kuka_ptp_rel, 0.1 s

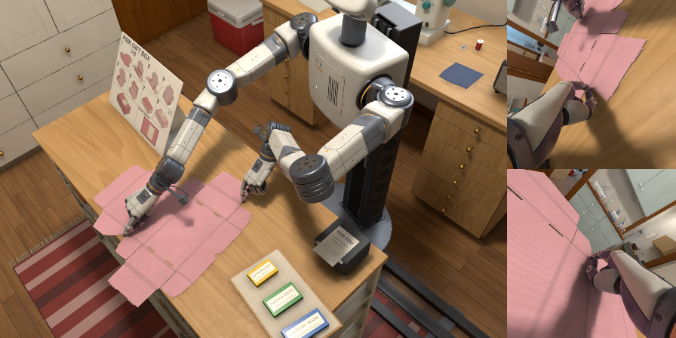R joints 78 0 -108 32 51 -32 45, 818 -52 837, 29 -17 -94, 93 28 23, 0, tips 33 78 94, 29 109 122, 5 40 64, -10 38 59, -22 37 54. L joints 92 19 -116 123 50 -93 110, 426 69 855, -6 24 -97, -100 -7 5, 0, tips 32 -78 95, 27 -109 122, 5 -40 64, -10 -38 59, -22 -37 55. Torso joints 676. Base. Camera 815 915 2092, -26 -59 -77, -88 48 -7

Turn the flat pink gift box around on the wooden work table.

R: PTP_REL {A1 0.39, A2 1.34, A3 -0.17, A4 2.60, A5 -0.85, A6 -0.14, A7 0.82}
L: PTP_REL {A1 -0.86, A2 -2.58, A3 1.00, A4 -1.05, A5 0.70, A6 -0.84, A7 0.25}
